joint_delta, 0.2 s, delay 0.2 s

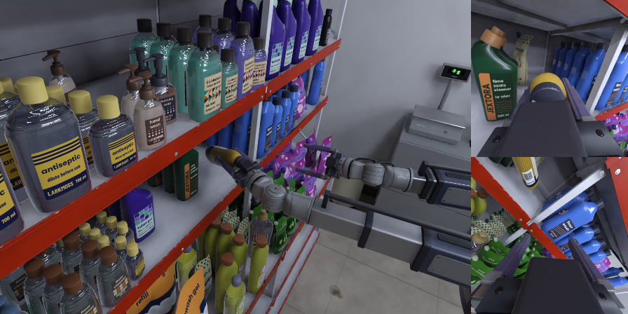R joints -17 4 20 -65 -27 18, 688 -74 96, 97 -13 -20, 6 -67 74, 80. L joints 7 103 111 91 -33 -78, 874 136 146, 90 -44 1, -44 -87 23, 51. Torso joints 790. Camera 435 888 701, 40 -74 -54, -86 -51 6

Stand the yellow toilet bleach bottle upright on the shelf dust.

R477501501396515422500 L526493493509449677490
